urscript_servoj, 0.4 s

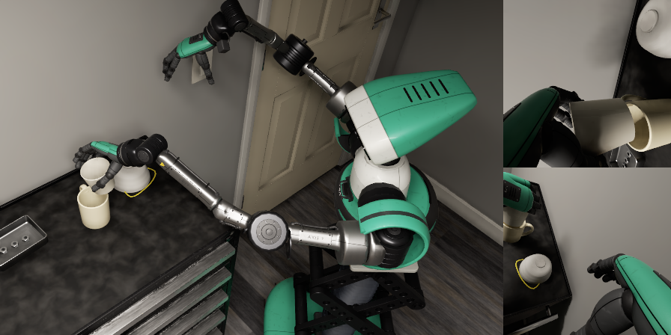R joints 118 35 -66 77 -106 101 -143, 568 -177 325, 0 0 -100, 100 0 0, 96, tips 15 -12 123, 21 106 124, 4 106 125, -13 107 122, -28 104 102. L joints 94 5 -49 40 45 -58 -45, 786 75 174, 60 34 -73, -52 85 -3, 60, tips 15 -10 124, 21 -85 125, 4 -85 125, -12 -80 122, -28 -82 109. Torso joints 248. Camera 459 1006 1226, -6 -70 -72, -99 -3 11
servoj([2.0605, 0.6061, -1.1435, 1.3353, -1.8584, 1.7703, -2.4898]) # right
rq_move(0) # right
set_thumb([0.015, -0.012, 0.123]) # right
set_index([0.021, 0.106, 0.124]) # right
set_middle([0.004, 0.106, 0.125]) # right
set_ring([-0.013, 0.107, 0.122]) # right
set_little([-0.028, 0.104, 0.102]) # right
servoj([1.6439, 0.0827, -0.8511, 0.7030, 0.7844, -1.0113, -0.7888]) # left
rq_move(96) # left
set_thumb([0.015, -0.010, 0.124]) # left
set_index([0.021, -0.085, 0.125]) # left
set_middle([0.004, -0.085, 0.125]) # left
set_ring([-0.012, -0.080, 0.122]) # left
set_little([-0.028, -0.082, 0.109]) # left
set_torso([0.248])

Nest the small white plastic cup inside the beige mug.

servoj([1.5763, 0.1402, -0.8936, 0.8272, 0.6834, -0.9148, -0.7401]) # left
rq_move(99) # left
set_thumb([0.016, -0.011, 0.124]) # left
set_index([0.021, -0.084, 0.125]) # left
